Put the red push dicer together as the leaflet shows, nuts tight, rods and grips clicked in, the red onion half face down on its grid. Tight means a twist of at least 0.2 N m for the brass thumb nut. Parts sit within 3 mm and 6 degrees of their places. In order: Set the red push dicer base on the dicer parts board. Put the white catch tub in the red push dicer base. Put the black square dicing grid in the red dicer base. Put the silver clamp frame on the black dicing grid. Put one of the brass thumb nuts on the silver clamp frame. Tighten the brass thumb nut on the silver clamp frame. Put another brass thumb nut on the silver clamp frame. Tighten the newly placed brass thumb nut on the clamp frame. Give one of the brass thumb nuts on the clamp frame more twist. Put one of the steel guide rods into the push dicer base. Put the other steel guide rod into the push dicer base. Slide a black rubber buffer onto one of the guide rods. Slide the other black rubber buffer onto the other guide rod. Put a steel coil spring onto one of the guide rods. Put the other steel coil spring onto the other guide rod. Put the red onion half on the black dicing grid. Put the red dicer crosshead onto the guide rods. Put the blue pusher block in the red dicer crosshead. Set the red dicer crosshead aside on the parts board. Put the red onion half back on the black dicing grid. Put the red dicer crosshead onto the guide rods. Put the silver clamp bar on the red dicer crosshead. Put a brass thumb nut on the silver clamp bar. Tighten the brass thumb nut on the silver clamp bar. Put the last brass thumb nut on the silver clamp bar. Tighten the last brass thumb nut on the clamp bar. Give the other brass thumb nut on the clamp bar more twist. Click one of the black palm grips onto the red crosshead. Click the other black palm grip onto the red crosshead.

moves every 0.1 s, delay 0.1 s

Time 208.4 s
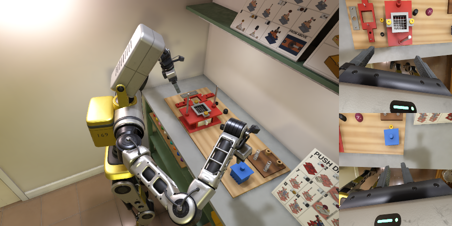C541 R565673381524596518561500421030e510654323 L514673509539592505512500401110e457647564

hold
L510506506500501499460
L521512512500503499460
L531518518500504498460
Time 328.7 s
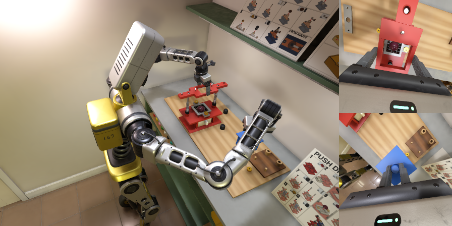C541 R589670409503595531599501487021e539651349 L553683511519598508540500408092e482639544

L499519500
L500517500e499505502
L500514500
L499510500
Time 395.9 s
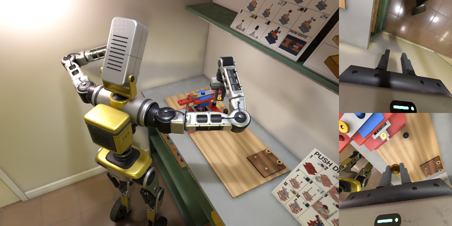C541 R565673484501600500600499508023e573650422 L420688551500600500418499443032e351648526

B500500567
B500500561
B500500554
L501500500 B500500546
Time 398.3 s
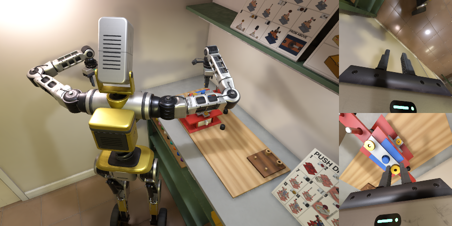C541 R559679517500600500498500600023e573652452 L386688539500600500440499420032e329648497

R515507499500468500500
R515509499500476500500
R513509499500485500500
R507506499500493500500
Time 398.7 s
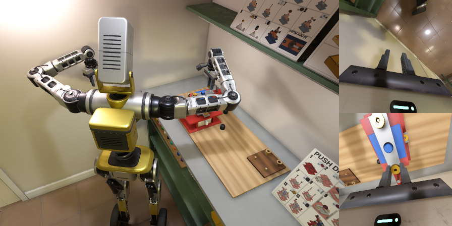C541 R565682517500600500463500593023e573653450 L386688539500600500440499420032e329648497

hold
hold
hold
R500502500
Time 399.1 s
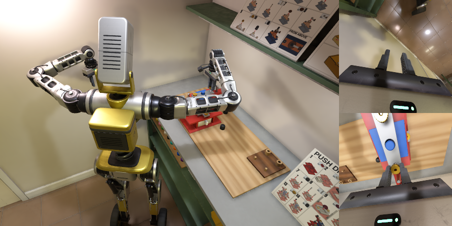C541 R566683517500600500461500592023e573653449 L385688539500600499440499420032e329648497

R500504499
R500506499
R500506500
R500506500
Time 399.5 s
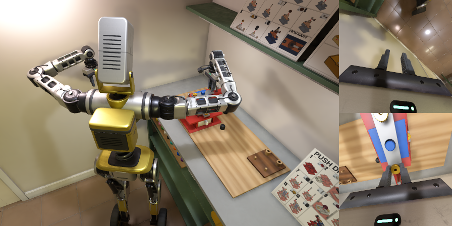C541 R566685516500600500461500592023e573654449 L386688539500600500440499420032e329648497

R500505500
R500504500
R500503500
hold
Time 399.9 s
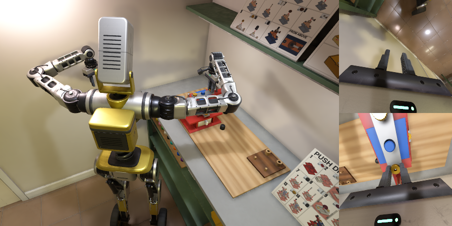C541 R566687516500600500461500592023e573654448 L385688539500600500440499420032e329648497

hold
R500501500499510500500
R500501500499523500500
R500501500500538500500e500498500
R500501500500549500500
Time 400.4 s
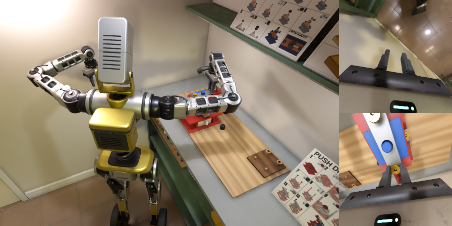C541 R566687517500600500483500599023e573654448 L385688539500600499440499420032e329647497

R500501500500553500500
R500501500500554500500
R500501500499555500500
R500501500499554500500
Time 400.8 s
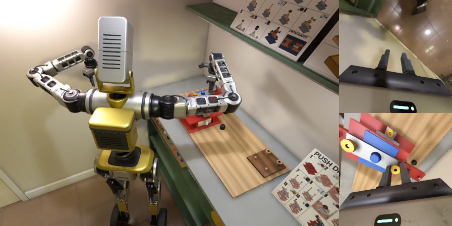C541 R566687517500600500558500581023e573654448 L385688539499600499440499420032e329647497

R500501499500554500500e500497499 Le500500499
R499501499500554500500
R499501499500555500500
R499501500500554500500
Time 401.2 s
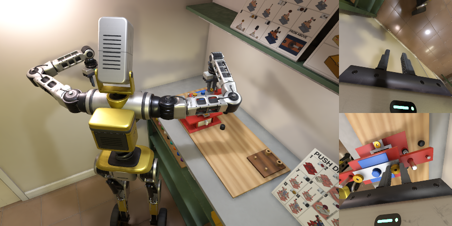C541 R566687517500600500599500514023e573653448 L385688539499600499440499420032e329647497

R499501500500554500500
R499501500500554500500
R499501500500554500500
R499501500500554500500
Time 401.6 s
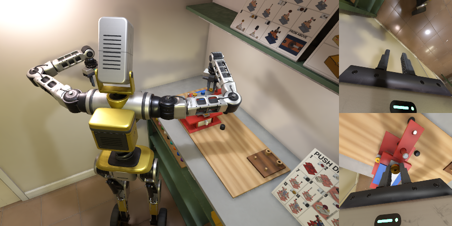C541 R566687517500600500578500438023e573654448 L386688539499600499440499420032e329647497

R499501500500554500500
R499501500500555500500e500497498 Le501500500
R499501500500555500500
R499501500501554500500
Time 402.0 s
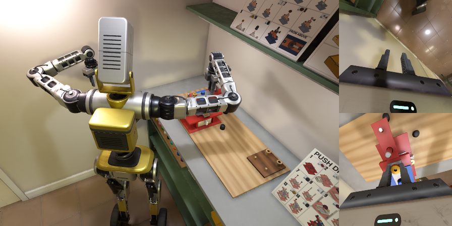C541 R566687517501600500508500400023e573653448 L386688539499600500440499420032e329647497

R499501500501554500500
R499501500500554500500
R499501500500554500500
R499501500501550500500
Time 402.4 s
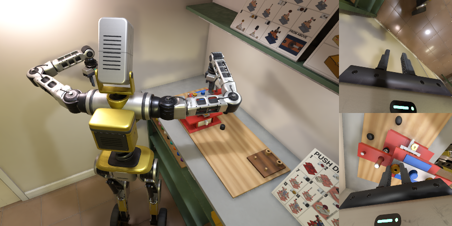C541 R566687516501600499434500425023e573653448 L386688539500600500440499420032e329647497

R499500500501532500500
R499500500500512500500
hold
hold
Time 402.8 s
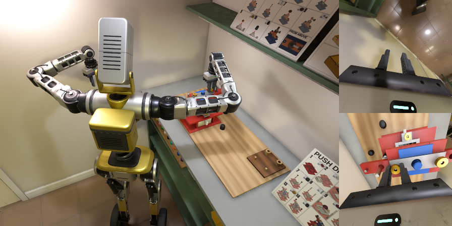C541 R566687516500600500410500456023e573654448 L386688539499600499440499420032e329647497

R499501500500488500515
R499501500500475500509
R499500501500460500500
R500499500500448500500
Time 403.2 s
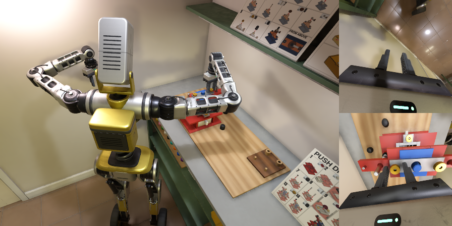C541 R565687516501600500424500435032e573654448 L385688539500600499440499420032e329647497

R501500500500442500500
R501500500500441501500e499498498
R500500500500441501500
R500500500500441500500
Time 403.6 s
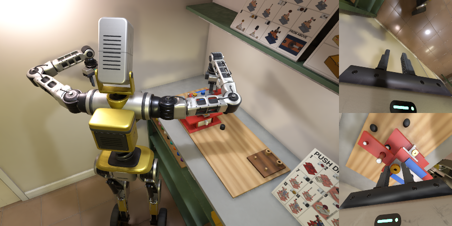C541 R566687516500600500499500400032e573653448 L386688539500600500440499420032e329647497

R500500500500441500500
R500500500500440500500
R500500500500440500500
R500500500500441500500
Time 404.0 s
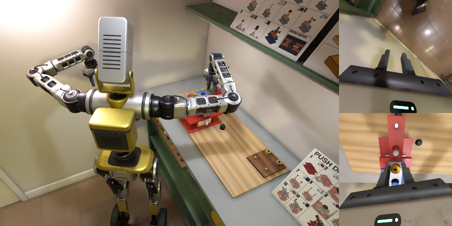C541 R566687516500600500577500436032e573654448 L385688539500600499440499420032e329647497

R500500500500441500500e500497500 Le501500500
R500500500500441499500
R500499500500441500500
R500500500499441500500
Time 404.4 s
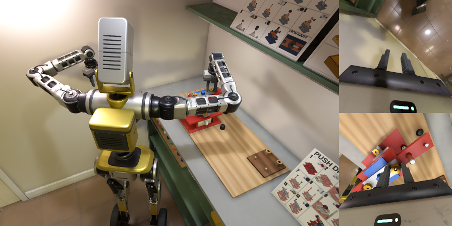C541 R566687516500600500598500519032e573653448 L385688539500600499440499420032e329647497

R500501500500441500500
R500500500500441500500
R500500500500441500500
R500500500500441500500
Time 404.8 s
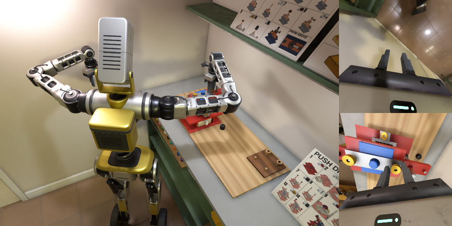C541 R566687516500600500548500588032e573654448 L385688539500600500440499420032e329647497

R500500500500441500500
R500500500500440500500e500498500
R500500500500440500500 Le500504501
R500500500500441500500
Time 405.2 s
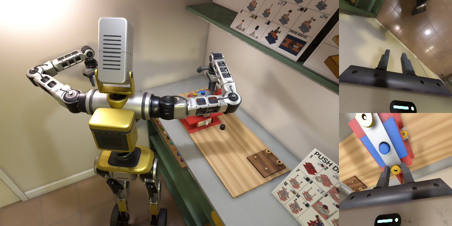C541 R566687516500600500462500593032e573654448 L386688539500600500440499420032e329647497

R500501500500441500500
R500500500500445500500
R500500500500465500500
hold
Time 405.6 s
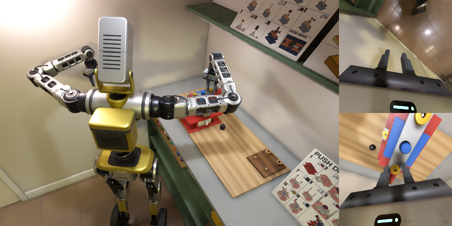C541 R566687516500600500407500536032e573654448 L386688539499600500440499420032e329648497

hold
hold
R500500500500511500468
R500500500500524500500
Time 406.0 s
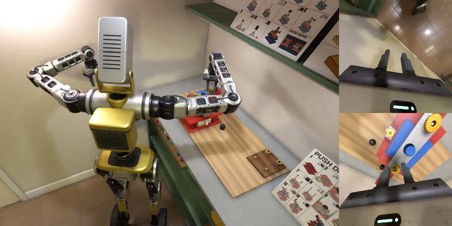C541 R566687516500600500406500534032e573654448 L386688539499600499440499420032e329648497

R500500500500540500500e500497499 Le501500500
R500500500500553500500
R500500500500558500500
R500500500500559500500
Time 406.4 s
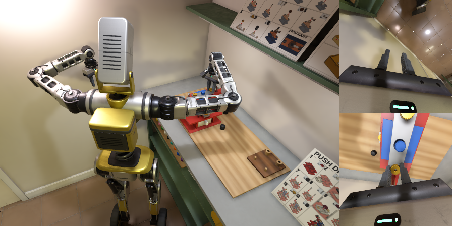C541 R566687516500600500445500584023e573654448 L386688539500600500440499420032e329648497

R500500500500559500500
R500500500500559500500
R500500500500560499500
R500500500500560499500
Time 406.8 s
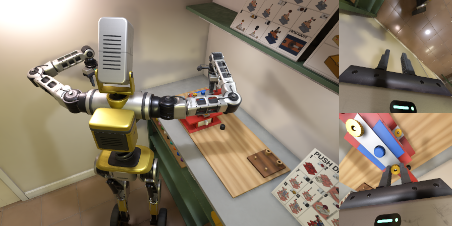C541 R566687517500600500529500596023e573654448 L386688539500600500440499420032e329648497

R500500500500559500500e500498500
R500500499500559500500
R500500499500559500500
R500500500500559500500
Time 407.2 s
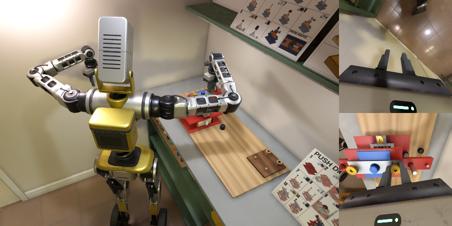C541 R566687517500600500593500538023e573654448 L386688539499600499440499420032e329647497

R500500500500559500500
R499500500500560500500
R499500499500560500500
R499500499500559499500e500497499 Le500500499
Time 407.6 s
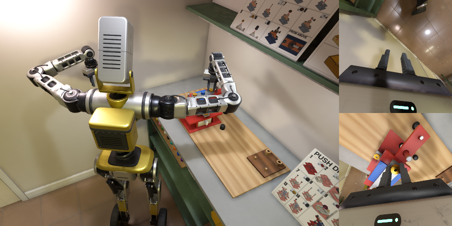C541 R566687517500600500588500452023e573654448 L386688539499600499440499420032e329647497

R499500500500559499500
R499500500500559500500
R499500500500559500500
R499500500500559500500
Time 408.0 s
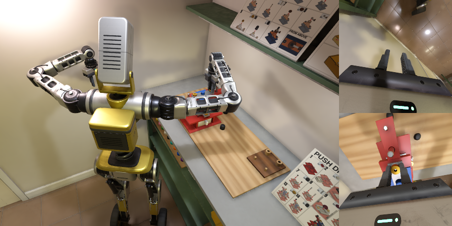C541 R566687516500600500519500402023e573654448 L386688539499600499440499420032e329647497

R499500500501559500500
R499500500501559500500
R499500500500560500500
R499500500500556500500
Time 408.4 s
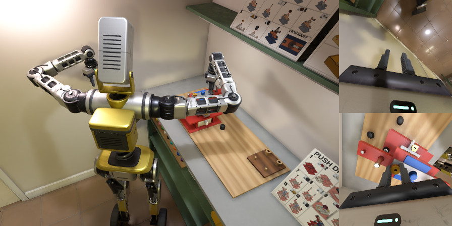C541 R566687516500600500436500423023e573654448 L386688539499600500440499420032e329647497

R499500500501535500500
hold
hold
R499500501500500500500
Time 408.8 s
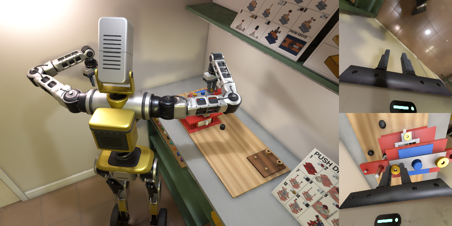C541 R566687516500600500410500456023e573654448 L386688539499600500440499420032e329647497

hold
hold
R499500500500488500514e500496498 Le501500500
R500500500500475500509
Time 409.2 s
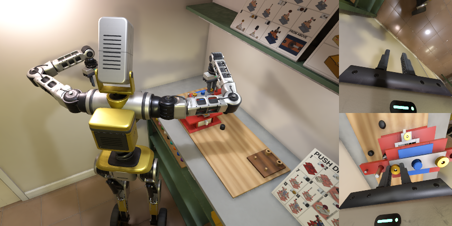C541 R566687516500600499411500455023e573653448 L386688539499600500440499420032e329647497

R500500500501459500500
R500500500500447500500
R500500500500442500500
R500500501500441500500
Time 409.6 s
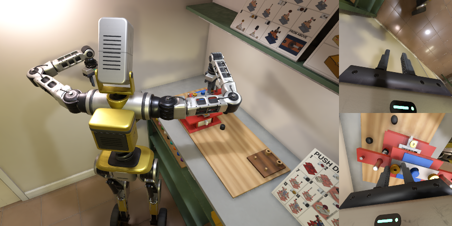C541 R565687516500600500457500410032e573653448 L386688539500600500440499420032e329647497

R500500500500441500500
R500500500500441500500
R500500500500441500500
R500500500499441500500
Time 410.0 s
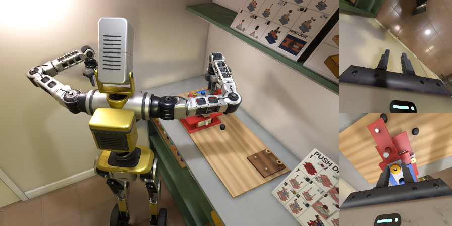C541 R565687516500600500542500409032e573654448 L386688539500600500440499420032e329647497

R500500500499441500500e499498500
R500500500500441500500
R500500500500441500500
R500500500500441500500
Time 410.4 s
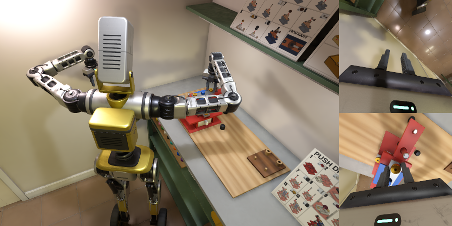C541 R565687516500600500597500474032e573654448 L385688539500600500440499420032e329647497

R500500500500441500500
R500500500500440500500
R501500500500440500500
R500500500500441500500
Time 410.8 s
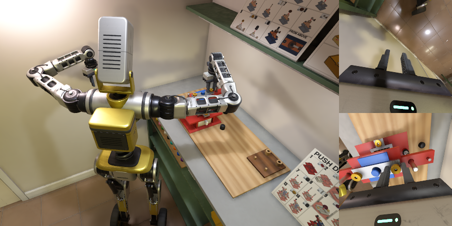C541 R565687516500600500581500559032e573654448 L385688539500600499440499420032e329647497

R500500500500441500500e500497499 Le501500500
R500500500500441499500
R500500500500441500500
R500501500500441500500
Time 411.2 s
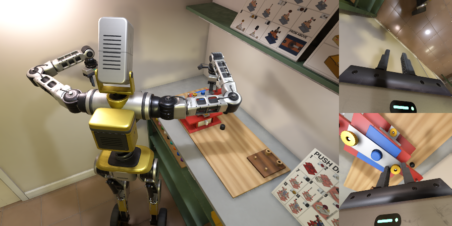C541 R566687516500600500506500600032e573653448 L385688539500600500440499420032e329647497

R500500500500441500500
R500500500500441500500
R500500500500441500500
R500500500500445500500
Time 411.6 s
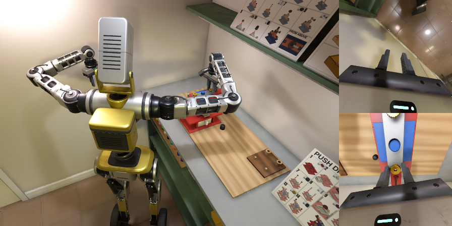C541 R566687516500600500427500568032e573654448 L385688539500600500440499420032e329647497

R500500500500465500500
R500500500500487500500
hold
hold
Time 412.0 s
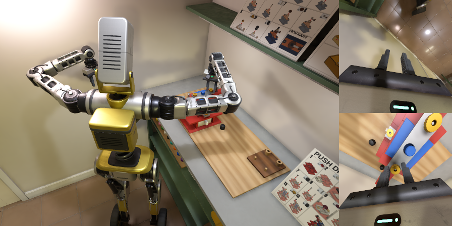C541 R566687516500600500405500532032e573654448 L385688539500600499440499420032e329647497

R500500500500511500468
R500500500500525500500
R500500500500540500500e500498500
R500500500500552500500 Le500504501
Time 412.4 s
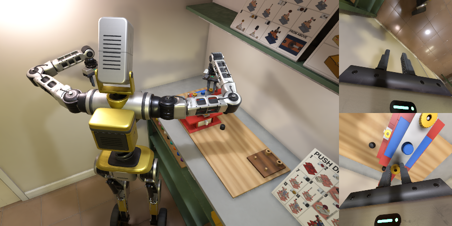C541 R566687516500600500416500555023e573654448 L386688539500600499440499420032e329647497

R500500500500558500500
R500500500500559500500
R500500500500559500500
R500500500500560500500
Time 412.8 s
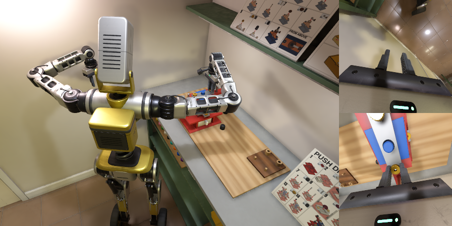C541 R566687516500600500486500599023e573654448 L385688539500600499440499420032e329648497

R500500500500560500500e500497500 Le500500499
R500500500500559500500
R500500500500559500500
R500500500500559500500
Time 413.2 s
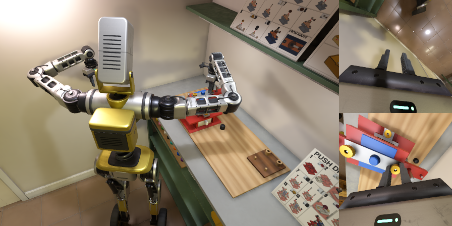C541 R566687517500600500568500574023e573654448 L386688539500600500440499420032e329648497

R500500499500559500500
R500499499500559500500
R500499500500560500500
R499500500500560500500
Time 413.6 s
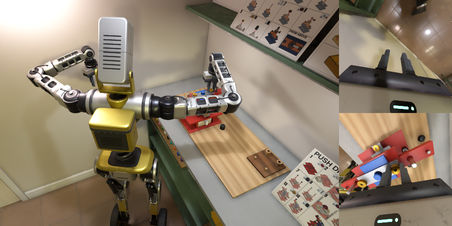C541 R566687516500600500600500494023e573654448 L386688539499600500440499420032e329648497

R499499500500559500500
R499499499500559500500e500498501
R500499500500559500500
R500499500500559500500
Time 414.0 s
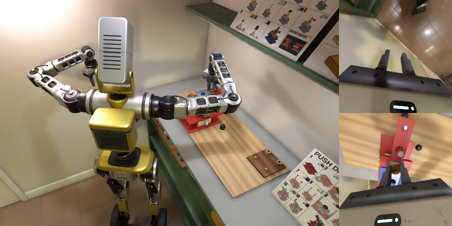C541 R566687517500600500559500419023e573654448 L386688539499600499440499420032e329647497

R499499500500559500500
R499499500500560500500
R499499500500560500500e500497499 Le500500499
R499499500500559500500
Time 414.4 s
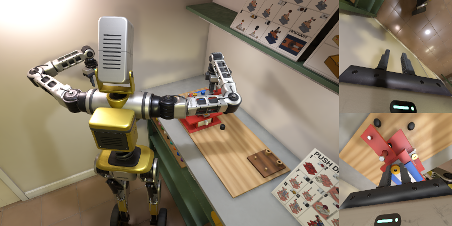C541 R566688517500600500475500403023e573653448 L386688539499600499440499420032e329647497

R499499500500559500500
R499499500500555500500
R499499500500535500500
hold
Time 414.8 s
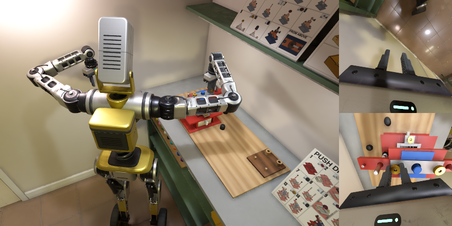C541 R566688516500600500412500452023e573654448 L386688539499600499440499420032e329647497

R500499500500502500500
hold
R500499500500498500514
R499499500500489500509
